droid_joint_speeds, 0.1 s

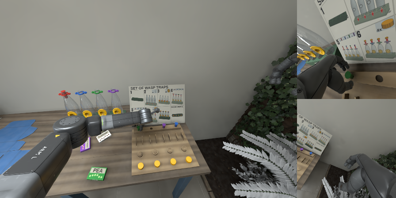R joints 125 79 -78 102 89 -101 26, 378 -441 481, 0 0 -100, 100 -8 0, 52, tips 15 13 124, 24 80 125, 7 80 125, -10 40 66, -21 39 59. L joints 73 14 -94 78 39 -90 108, 548 69 62, 0 1 -100, -79 -61 0, 40, tips 15 -19 124, 24 -74 125, 6 -75 125, -10 -40 66, -21 -39 59. Torso joints 357. Base. Head 0 36. Camera 83 -3 644, 81 0 -59, 0 -100 0

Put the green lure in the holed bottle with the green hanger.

[0.00, 0.00, 0.00, 0.00, 0.00, 0.00, 0.00, 0.46, 0.000, 0.000, 0.000, 0.000, 0.000, 0.000, 0.000, 0.000, 0.000, 0.000, 0.000, 0.000, 0.000, 0.000, 0.000, 0.00, 0.00, 0.00, 0.00, 0.00, 0.00, 0.00, 0.58, 0.000, 0.000, 0.000, 0.000, 0.000, 0.000, 0.000, 0.000, 0.000, 0.000, 0.000, 0.000, 0.000, 0.000, 0.000, 0.000, 0.000, 0.000, 0.00, 0.00, 0.00]
